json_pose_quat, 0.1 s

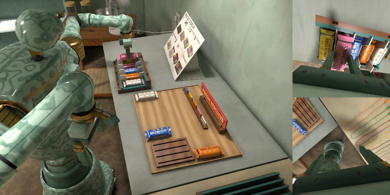R 370 -244 314, 0 0 -100, 0 -100 0, 110. L 251 573 121, 1 0 -100, 37 -93 0, 41. Base. Camera 611 -602 838, -16 73 -66, 98 18 -3
{"right": {"position": [0.370, -0.244, 0.314], "rotation": [0.000, 1.000, 0.000, -0.001], "gripper": 0.110}, "left": {"position": [0.251, 0.573, 0.121], "rotation": [0.002, 0.982, 0.187, 0.003], "gripper": 0.041}, "base": [0.000, 0.000, 0.000]}

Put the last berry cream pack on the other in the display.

{"left": {"position": [0.253, 0.574, 0.103], "rotation": [0.002, 0.981, 0.192, 0.003], "gripper": 0.039}}
